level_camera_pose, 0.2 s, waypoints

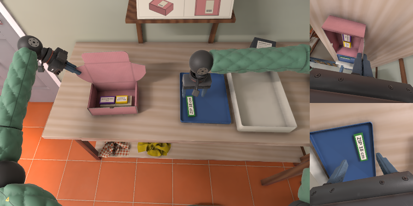R 150 736 488, 0 100 0, -100 0 -2, 76. L -385 689 598, 65 76 1, -2 0 100, 2. Base. Camera 856, -3 86 52, 100 3 0
R537684372500600500400500498076 L404672399565576501498500600002 B500500500

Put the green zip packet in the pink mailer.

R537686372500600500400500498055 L404672399565576501497501600000
